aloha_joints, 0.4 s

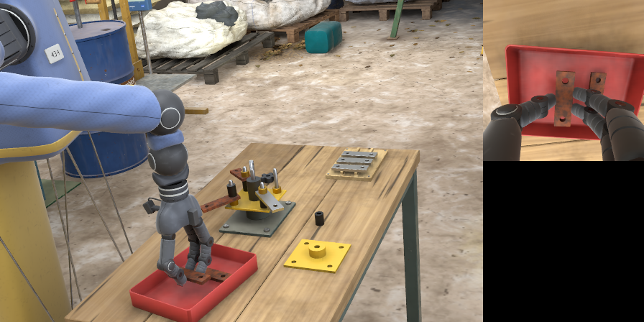R joints 112 75 -130 115 -71 -3 64, 574 -555 54, -1 0 -100, 45 89 -1, 24, tips 0 -23 176, 15 24 178, -15 23 178. Torso joints 730. Base. Camera 975 -1810 816, -18 91 -37, 98 15 -12
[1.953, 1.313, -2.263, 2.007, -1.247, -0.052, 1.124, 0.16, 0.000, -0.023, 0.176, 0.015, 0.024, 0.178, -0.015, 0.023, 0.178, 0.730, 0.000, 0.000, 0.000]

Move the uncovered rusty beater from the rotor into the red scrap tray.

[1.903, 1.306, -2.267, 1.993, -1.200, -0.079, 1.115, 0.06, 0.000, -0.005, 0.168, 0.015, 0.008, 0.172, -0.015, 0.008, 0.173, 0.730, 0.000, 0.000, 0.000]
